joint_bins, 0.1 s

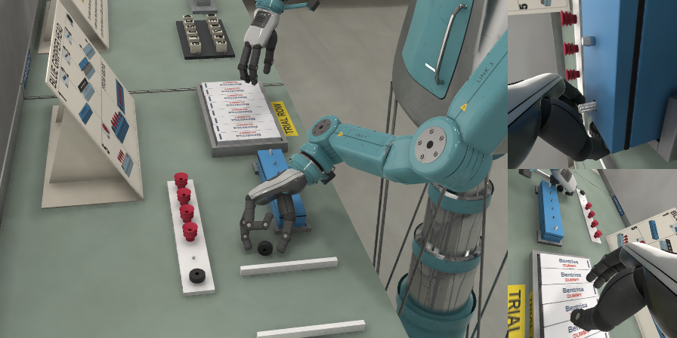R joints 6 74 -33 111 81 -36 -28, 355 -329 131, 0 0 -100, 67 74 0, 46, tips 15 16 124, 21 77 125, 4 77 125. L joints 33 11 -83 76 -21 -86 50, 428 125 17, 19 68 -71, -96 27 0, 27, tips 15 -18 124, 15 -76 125, 6 -43 71. Torso joints 477. Base. Camera 645 1084 805, -17 -82 -54, -98 18 3

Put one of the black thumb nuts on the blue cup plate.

128 128 128 128 128 128 128 124 128 128 128 128 128 128 128 128 128 128 130 129 131 129 129 128 70 128 128 128 128 128 128 128 128 128 128 128 128 128
